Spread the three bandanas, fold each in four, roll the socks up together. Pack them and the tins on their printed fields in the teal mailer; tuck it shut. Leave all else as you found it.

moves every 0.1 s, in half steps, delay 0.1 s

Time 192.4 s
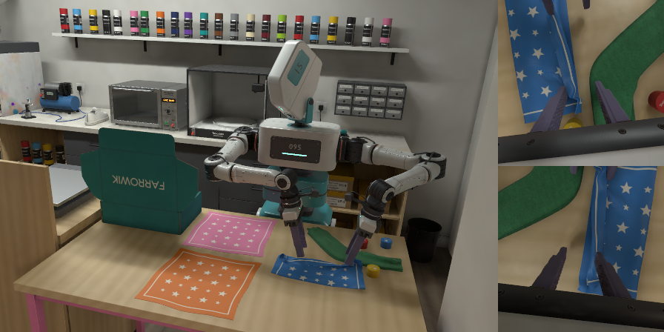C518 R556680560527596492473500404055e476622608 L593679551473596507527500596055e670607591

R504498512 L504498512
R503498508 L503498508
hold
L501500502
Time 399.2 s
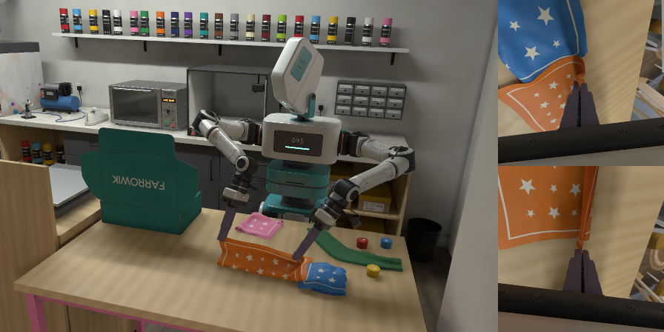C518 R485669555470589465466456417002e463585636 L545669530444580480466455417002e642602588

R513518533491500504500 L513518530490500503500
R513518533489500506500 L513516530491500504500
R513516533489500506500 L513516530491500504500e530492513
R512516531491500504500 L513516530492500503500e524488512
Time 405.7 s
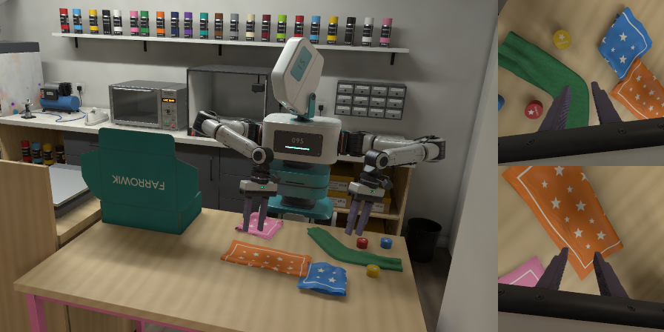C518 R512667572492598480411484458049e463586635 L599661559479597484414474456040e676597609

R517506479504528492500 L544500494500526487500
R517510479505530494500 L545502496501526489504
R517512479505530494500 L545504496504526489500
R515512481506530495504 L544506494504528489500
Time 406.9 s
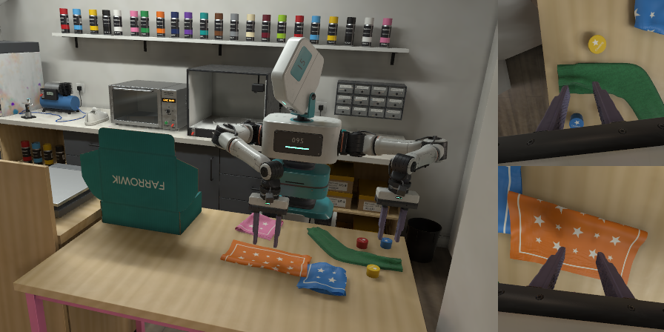C518 R523674559497600497403498525060e483595623 L628663556496600498401496515044e680598613

R510506487503518498500 L526504495502518493500
R508504491500512497503 L519502498502512496500
L510500500
hold
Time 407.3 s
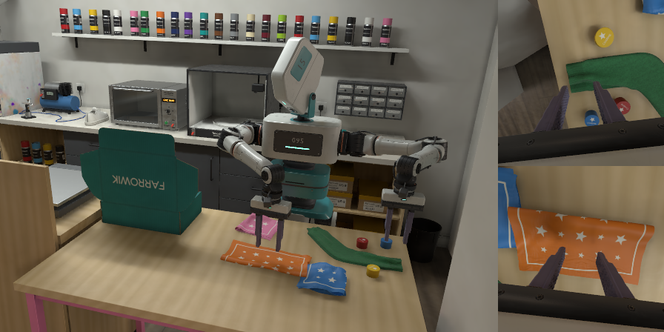C518 R525675557500600500407500537060e488598621 L633664555500600500404500527049e681598613

R500500500500500500500
hold
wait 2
R498512501
R498524501500498500500
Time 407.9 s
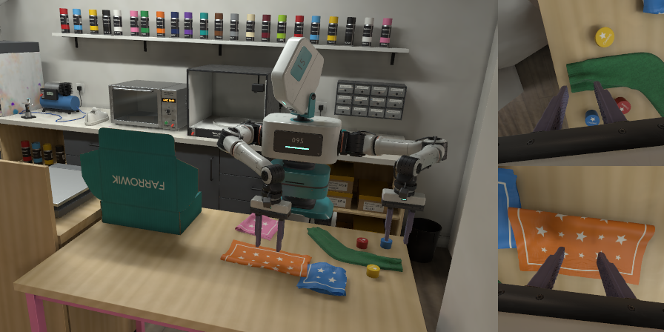C518 R525675557500600500407500537063e488598621 L633664555500600500404500527049e681598613

R500534503500496500500
R498538504500496500500
R498534504
R498524501
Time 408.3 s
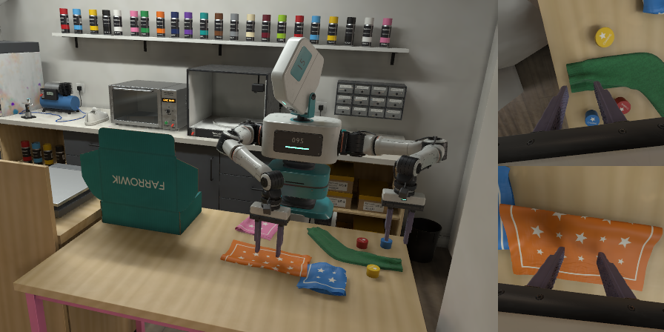C518 R525682557500600500406500535063e487602621 L633664555500600500404500527049e681598613

R500516500
R502512499
hold
R500504500500498500497
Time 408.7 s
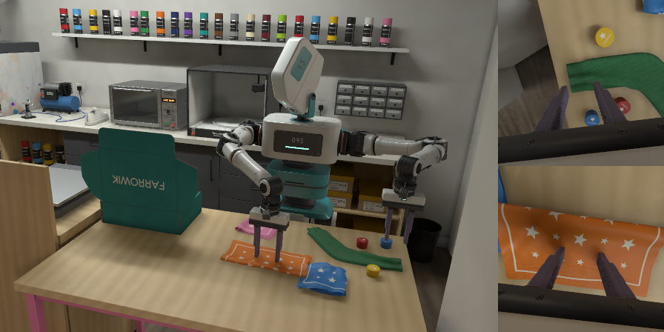C518 R525686557500600500406500535063e487604621 L633664555500600500404500527049e681598613

hold
hold
R500504500500500500496
hold
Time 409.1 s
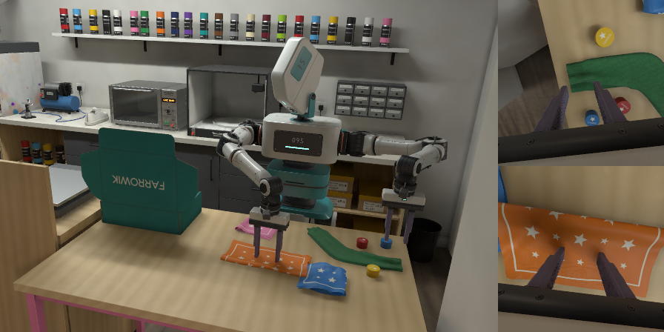C518 R525686557500600500406500534060e487604621 L633664555500600500404500527049e681598613

R500504500500500500503
hold
hold
hold
R500506500
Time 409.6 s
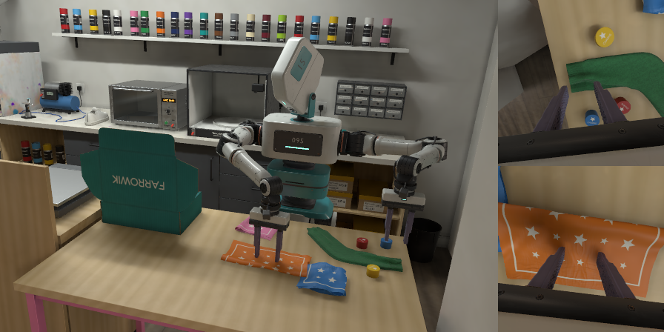C518 R525686557500600499406500534062e487604621 L633664555500600500404500527049e681598613

R500508500
hold
R500510500503500500492
hold
R500510500500500500500
hold
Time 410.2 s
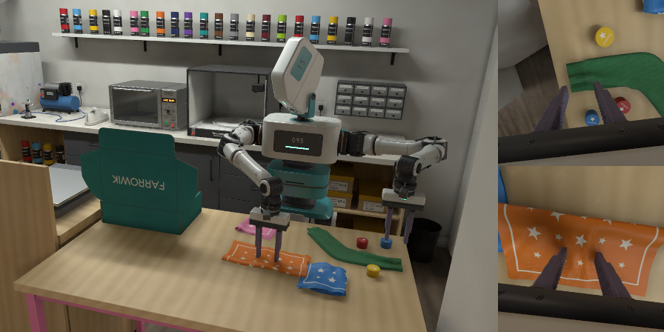C518 R525686557500600500406500534054e488604621 L633664555500600500404500527049e681598613

R498510501500500500492
hold
hold
hold
R498510501501500502491
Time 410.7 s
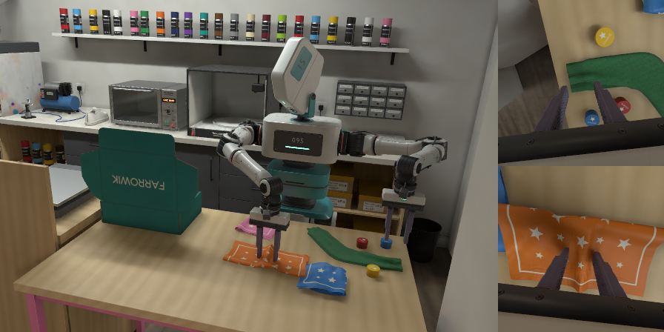C518 R525686557500600500406500534047e488604621 L633664555500600500404500527049e681598613

hold
hold
R500510503502500499500
R500510503502500499492
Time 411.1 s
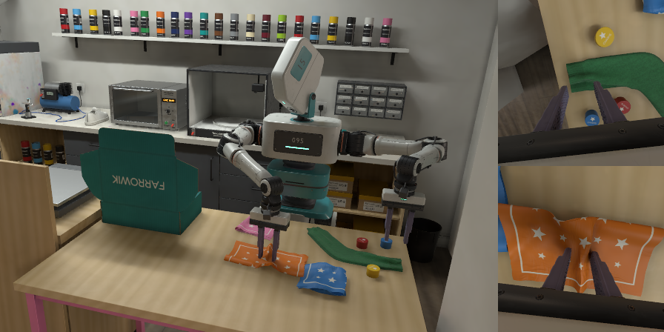C518 R525686557500600500406500534038e488604621 L633664555500600500404500527049e681598613

hold
R498512501
hold
R500510503500500500492
hold
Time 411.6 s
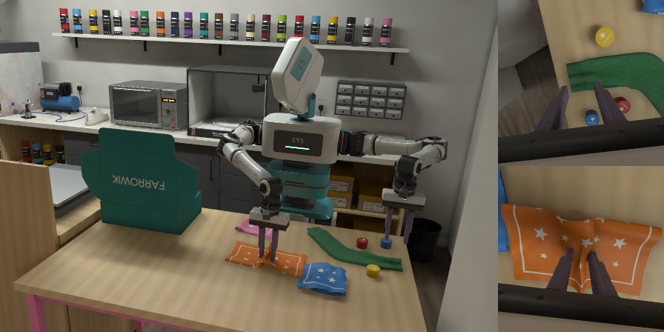C518 R525686557500600500406500534030e488604621 L633664555500600500404500527049e681598613

hold
hold
R498510501503500500491
hold
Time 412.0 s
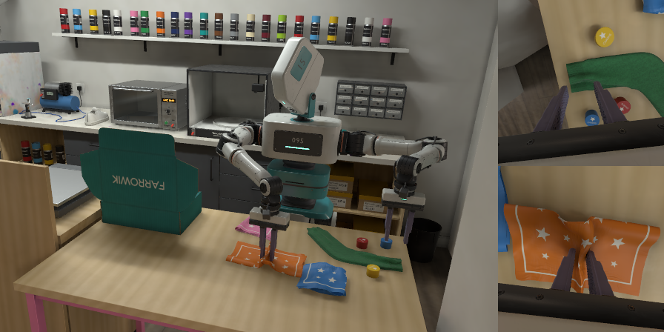C518 R525686557500600499406500534022e487604621 L633664555500600500404500527049e681598613

hold
hold
R501510502500500500493
R501510502500500500493
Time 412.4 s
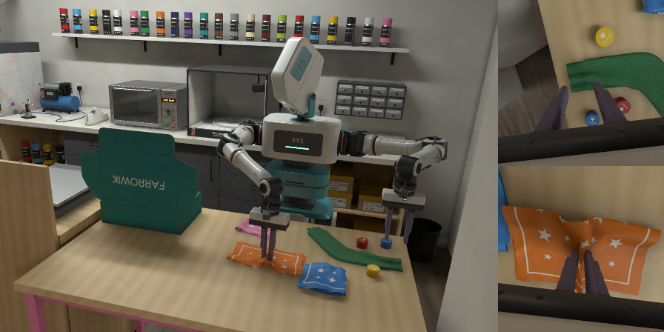C518 R525686557500600500406500534014e488604621 L633664555500600500404500527049e681598613

R498510501500500500495
hold
hold
hold
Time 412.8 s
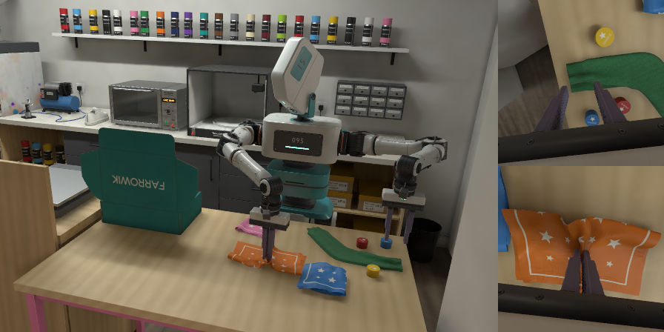C518 R525686557500600499406500535005e487604621 L633664555500600500404500527049e681598613

hold
R498512501
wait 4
R498504501
R498498501503498500500
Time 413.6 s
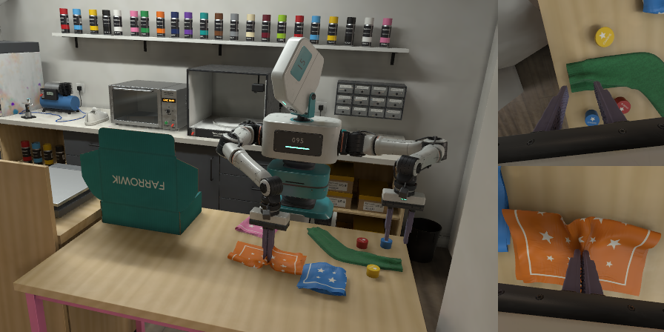C518 R525686557500600499406500535003e487604621 L633664555500600500404500527049e681598613

R498486501
R500474503
R498468501
R500472500
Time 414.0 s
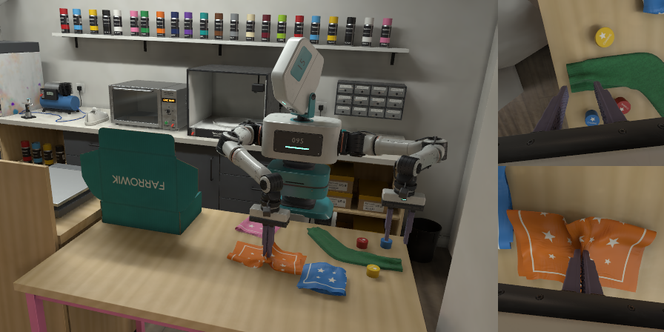C518 R525682557500600500406500534003e487602621 L633664555500600500404500527049e681598613

R500478500
R500484500501500502500
R500492500
hold
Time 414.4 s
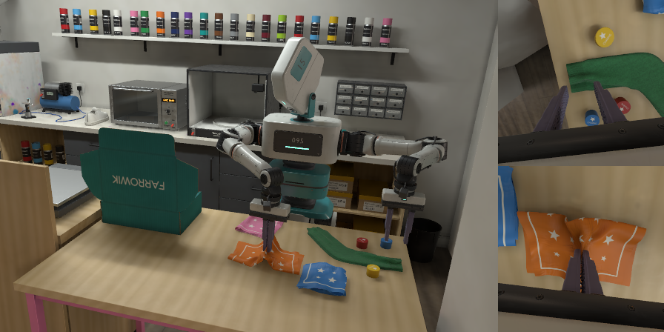C518 R525678557499600501406499534003e487600621 L633664555500600500404500527049e681598613

R500500500
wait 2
R500492500
R499484498
R499474498497500500500
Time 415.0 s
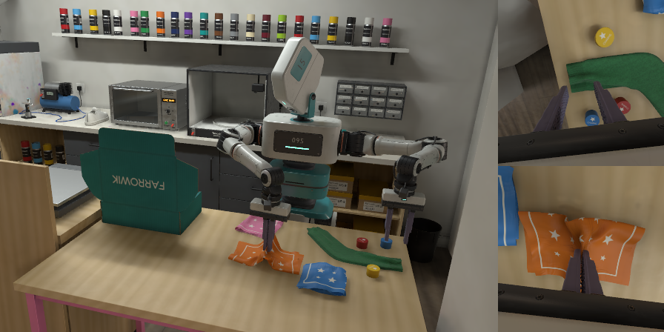C518 R525677557499600501406499534003e488599621 L633664555500600500404500527049e681598613

R499466498
R499458498497500500500
R499456498
R499454498497500500500
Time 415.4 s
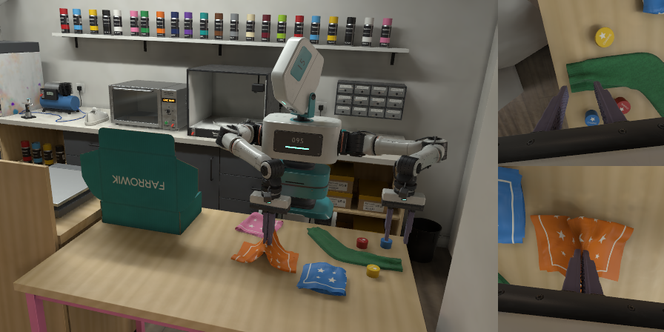C518 R524670557499600499406500534003e487595622 L633664555500600500404500527049e681598613

R499454498
R499454498498500501500
R499454498496500501500
R499456498
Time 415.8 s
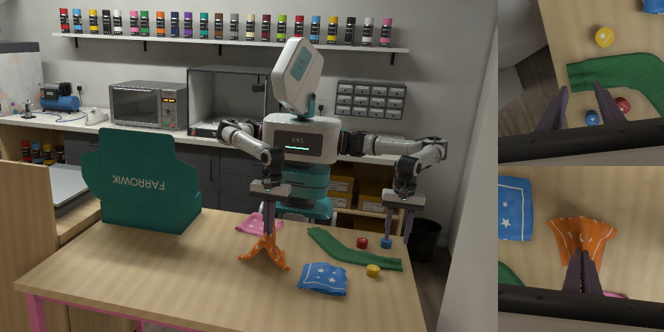C518 R524660557499600497406500534003e486590623 L633664555500600500404500527049e681598613

R499456498497502500500
R502460499
R499462498498500501500
R499470498
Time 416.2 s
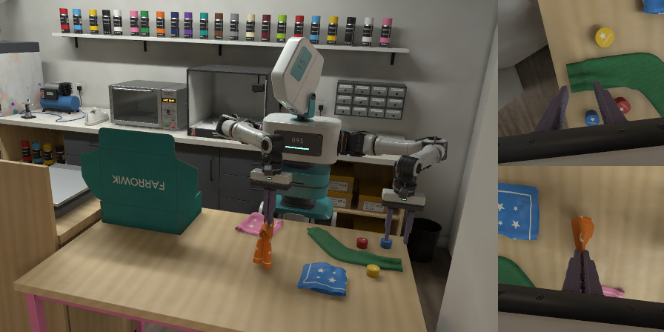C518 R524650556499600495406501535003e486586625 L633664555500600500404500527049e681598613

R500480500498500501500
R500490500
hold
hold
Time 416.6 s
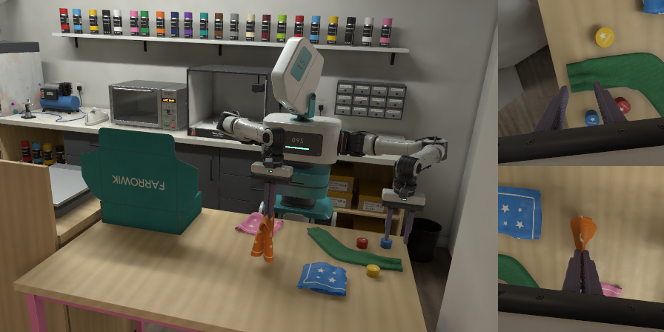C518 R524645556498600494406501534003e487583625 L633664555500600500404500527049e681598613

hold
hold
hold
hold
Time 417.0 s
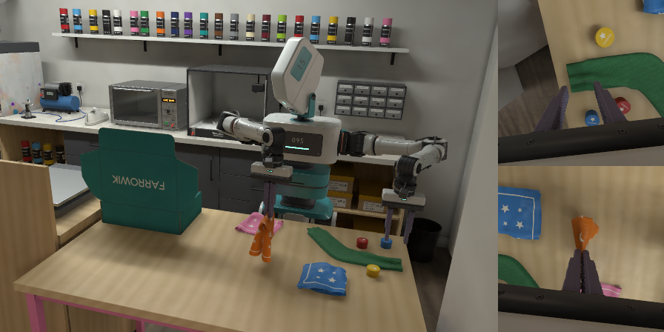C518 R524645556498600494406501534003e487583625 L633664555500600500404500527049e681598613

R499500498498496501500
R496500495498490501500
R494500489497484502500
R492500486495478504500
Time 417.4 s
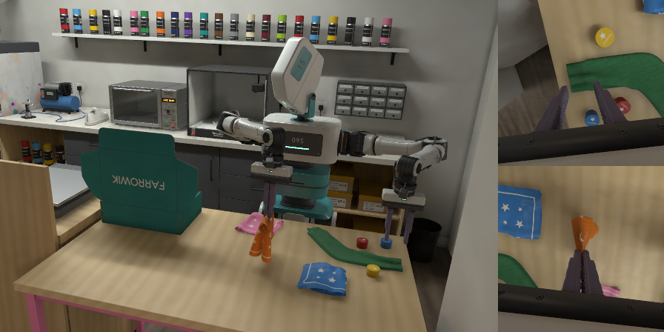C518 R523645556498600493405500531003e487583625 L633664555500600500404500527049e681598613

R491498484495474506500
R491498484495472506500
R491500484495470506500
R488500481495470506500
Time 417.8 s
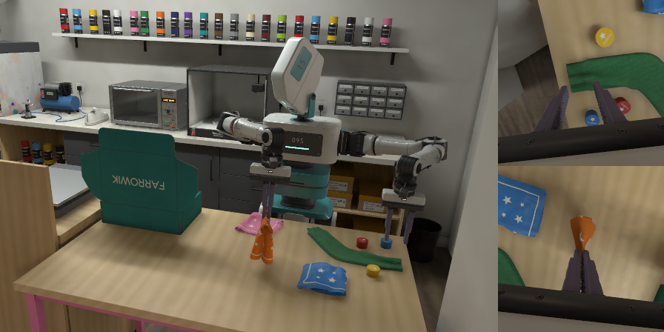C518 R522645553496599489401497513003e487584625 L633664555500600500404500527049e681598613

R488498481495470506500
R489498483495470506500
R489500483495470506500
R491500482495470506500
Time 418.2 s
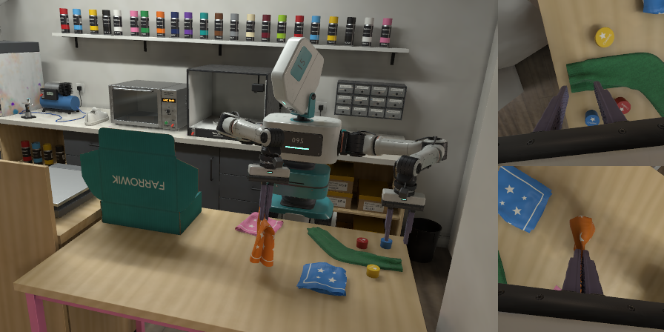C518 R519645549494599484401492490003e487584625 L633664555500600500404500527049e681598613

R491498482495470506500
R492498483495470506500
R491500482493470508500
R490500480493470508500
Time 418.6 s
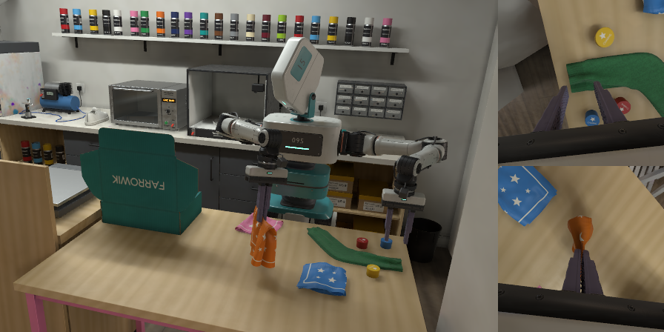C518 R517645545493597479406487468003e486585625 L633664555500600500404500527049e681598613

R488500481496470508500
R488500481496470511500
R490502480494472512500
R490504480494472512500
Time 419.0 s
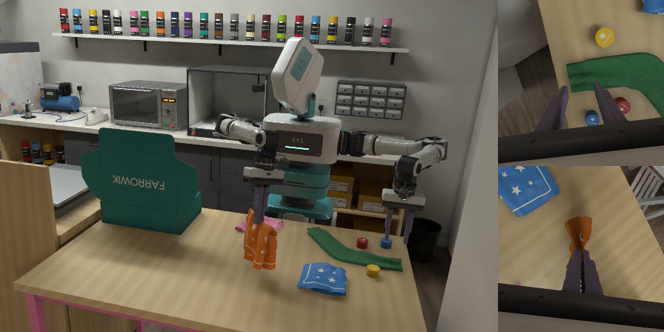C518 R515645540492596473417479448003e485585625 L633664555500600500404500527049e681598613

R489504479494472512500
R489502479495472514500
R489502479495472514500
R489502479494472512500
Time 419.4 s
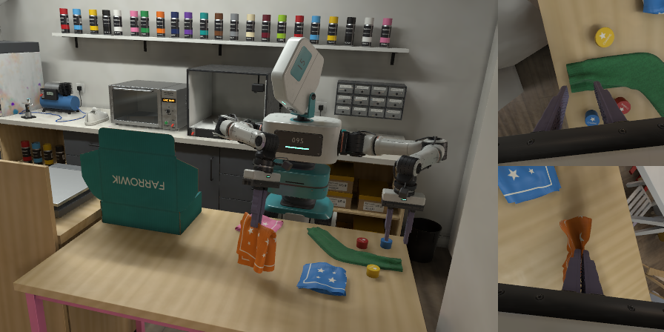C518 R512645536489594467433469433003e485586625 L633664555500600500404500527049e681598613

R487502477494472512500
R489502479495472514500
R490504477495472514500
R491504479494474512500
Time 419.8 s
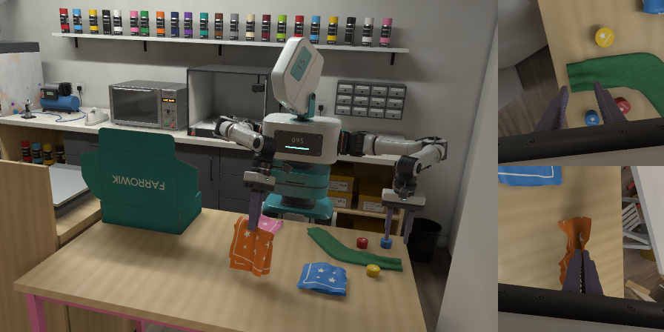C518 R510646531488591461452461422003e485587625 L633664555500600500404500527049e681598613

R491506482493476510500
R491510484493478510500
R494518489494484509500
R500524497495490506500
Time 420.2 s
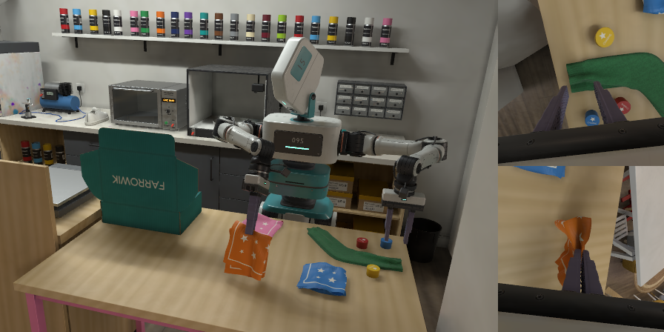C518 R507647527488588455471453416003e483589625 L633664555500600500404500527049e681598613

R502528506495494504500
R503530513494498502500
R505528524493500500500e474490512
R507526530494500502500e474488515
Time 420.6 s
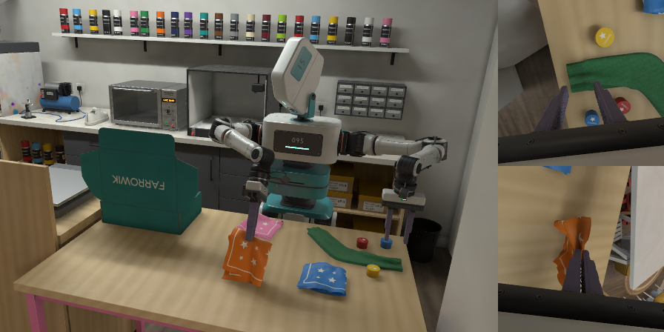C518 R508653528487586451477449417003e479590626 L633664555500600500404500527049e681598613

R508522534492500503500
R511524537491500502500
R509524538491500502500
R510522540492500503500
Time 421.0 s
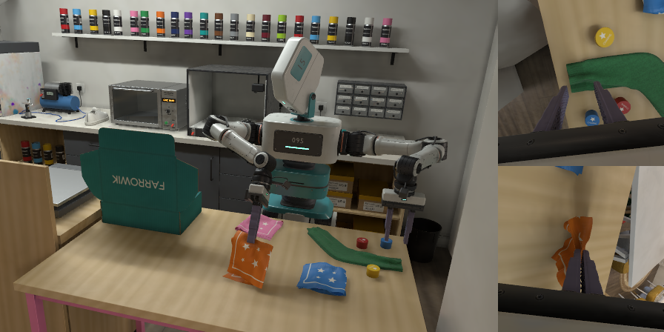C518 R510659535485582445478443421003e473588629 L633664555500600500404500527049e681598613

R511520537492500503500
R510522536491500502500
R510522536491500502500
R510522536492500503500
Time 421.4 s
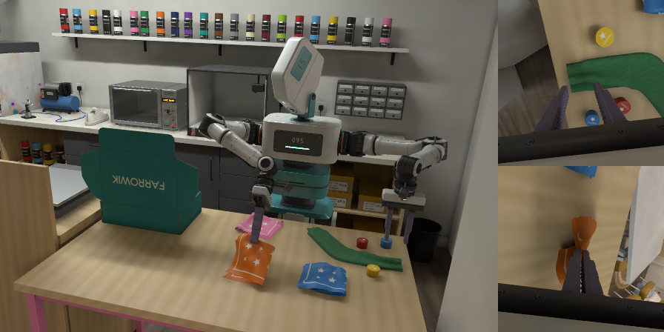C518 R512664543484578440479438425003e469587631 L633664555500600500404500526049e681598613

R508522534492500503500
R508524534492500503500
R508524534492500503500
R511522534491500502500e505506496
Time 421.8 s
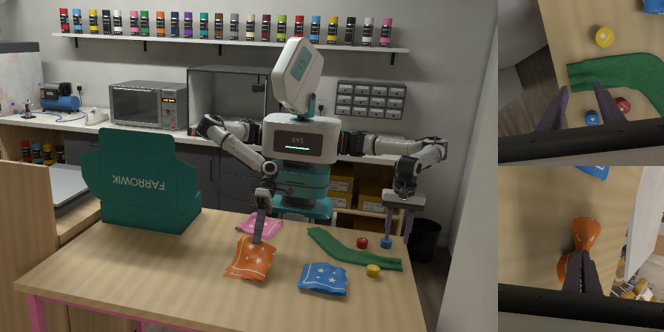C518 R514669551482574435480433429003e468589632 L633664555500600500404500527049e681598613

R510522533491500502500
R509522531492500503500
R509522531492500503500
R507520530494500502500
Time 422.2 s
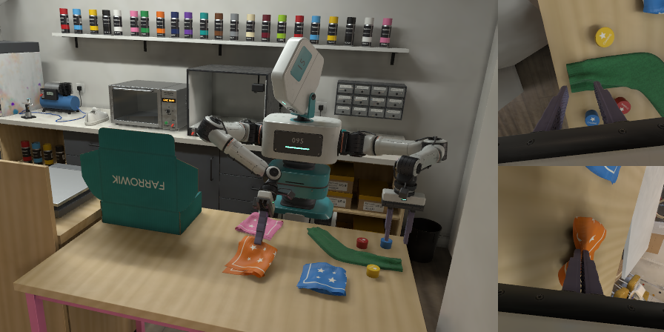C518 R516674558481569430481428433003e468591631 L633664555500600500404500526049e681598613

R508520527494500502500
R507520525494500502500
R505520524496500501500
R506518521496500501500
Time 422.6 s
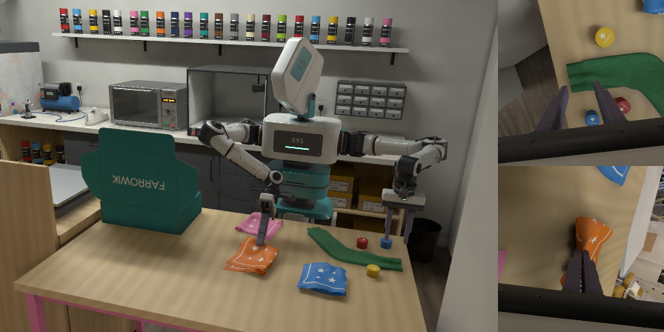C518 R518678564480565427482424437003e469595629 L633664555500600500404500527049e681598613

R506516518
R506514518497500502500
R503512513
R502508509
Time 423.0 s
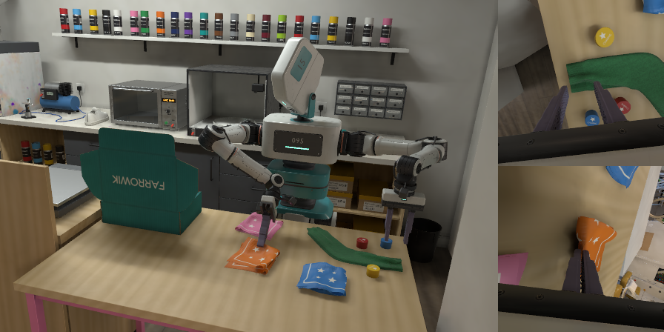C518 R519682569480563425483423439003e470598628 L633664555500600500404500527049e681598613

hold
hold
hold
R500498500500500500510
R499496498500500500517
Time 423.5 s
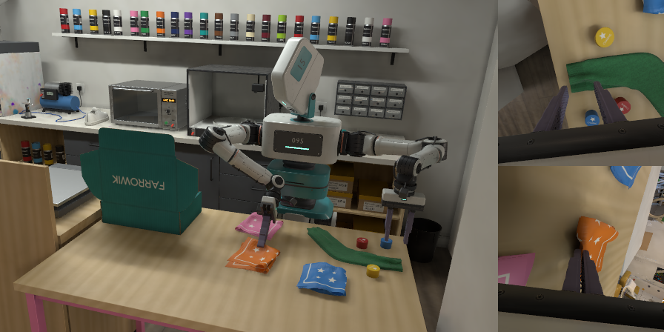C518 R520683570480563425483422439003e471599628 L633664555500600500404500527049e681598613

R499494498
R499494498
R499496498
R499498498
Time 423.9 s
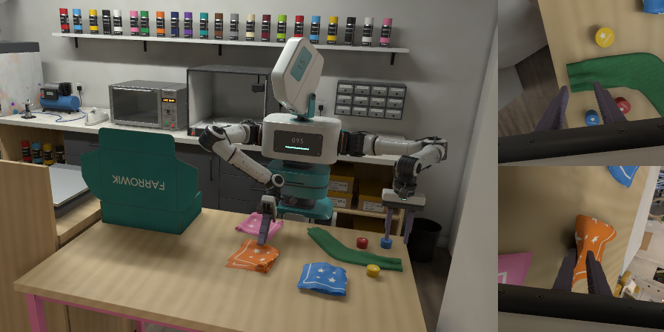C518 R519682570480563425483422439020e470599628 L633664555500600500404500527049e681598613

R500498503
R502498509502500499500
R504496515506500498500
R506496521509500498500e500486503
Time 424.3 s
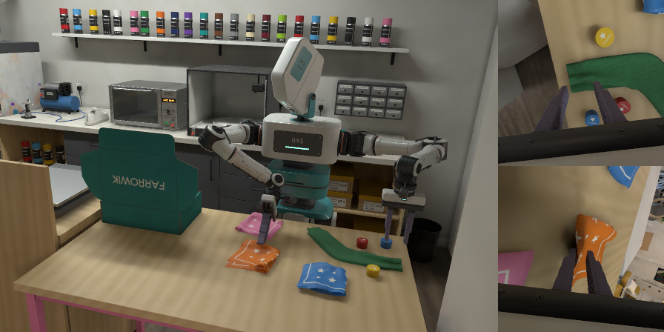C518 R520681571480564426483423438020e470598628 L633664555500600500404500527049e681598613

R507496525509500498500e500484503
R509496528509502496500
R507492525511504494500
R506488521510506493503
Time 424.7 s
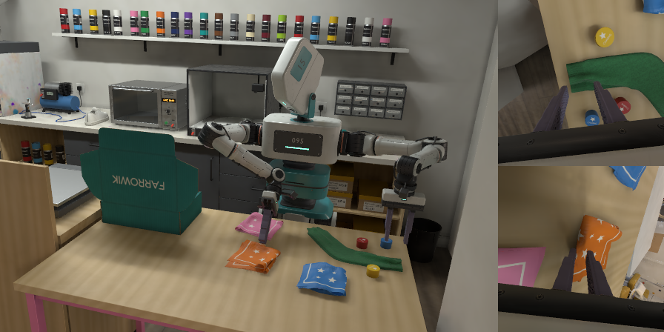C518 R521680577481570431480428433020e469596629 L633664555500600500404500526049e681598613

R505484516511510489500
R503480510512514486506
R499476506512516483500
R500476503514518482500
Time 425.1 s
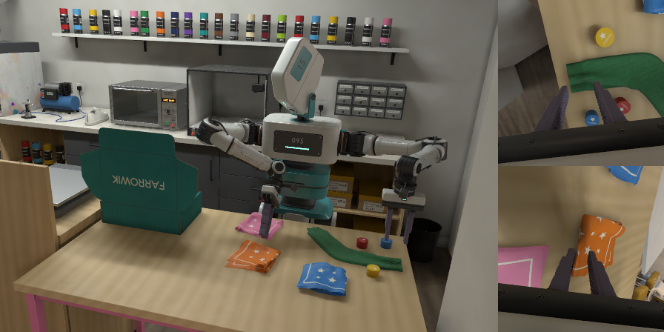C518 R522676580482577439468436430026e467593631 L633664555500600500404500527049e681598613

R501476502514520482500
R501476502511522481504
R500478500509524483500
R499482498508524484500
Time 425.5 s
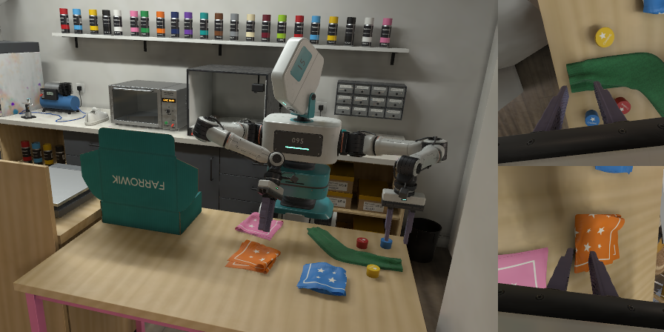C518 R522671580485585449449449431030e463591634 L633664555500600500404500527049e681598613

R498486497506524485500
R496490495505526486500e504496499
R499492496505528486500
R499492496503528488503
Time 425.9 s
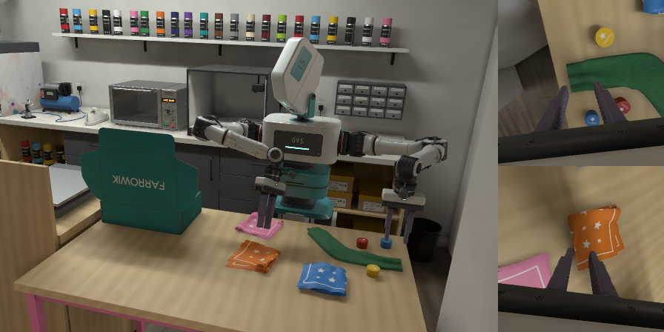C518 R522668579485589456431459441030e463590634 L633664555500600500404500527049e681598613

R496494495504528489500
R498496494504528489504
R499494496503526488500
R499494496503526488500
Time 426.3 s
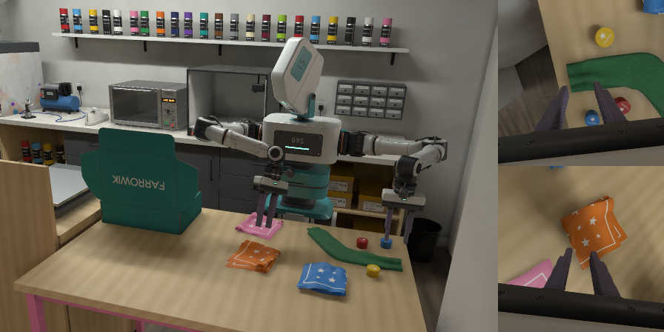C518 R521666578485591462416468456034e464591634 L633664555500600500404500527049e681598613

R498494494503528488500
R498494494503530488500
R499494496504528489500
R499494496504528489503
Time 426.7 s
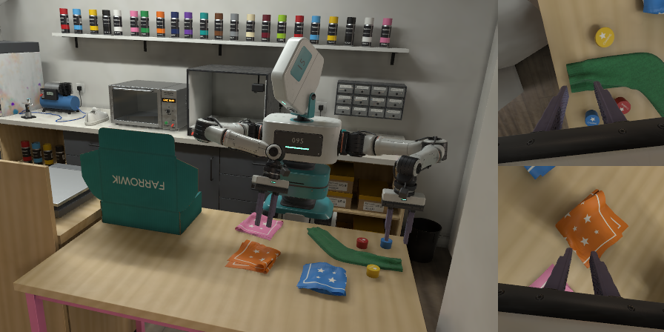C518 R521665577486594468406478475034e464592633 L633664555500600500404500527049e681598613

R498494494503528488500
R498494494503528488504
R499494496503528488500
R501492494503526488500
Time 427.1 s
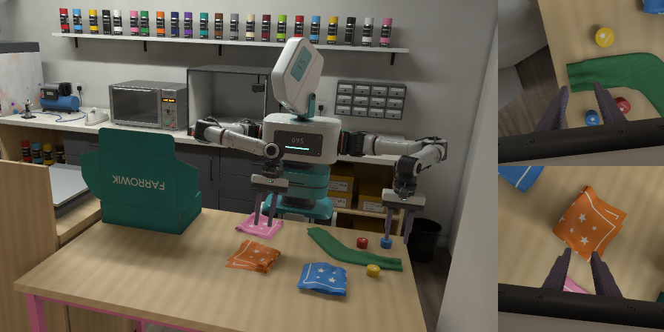C518 R521664576489596473401487496038e464593633 L633664555500600500404500527049e681598613

R499494496504526489500
R498494494504526489500
R499494496503524490500
R499494496501522492503
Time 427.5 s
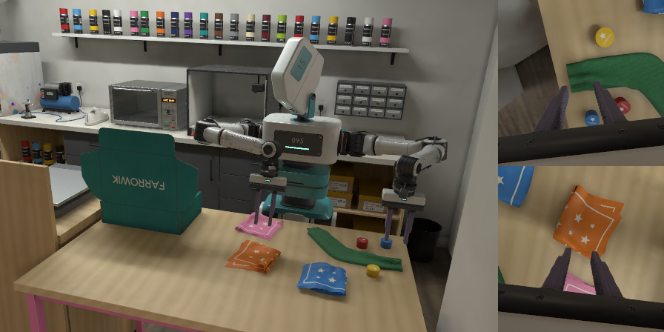C518 R521662575492597478401496515038e464594633 L633664555500600500404500527049e681598613

R500496497501518492500
R500498497501512494500
hold
hold
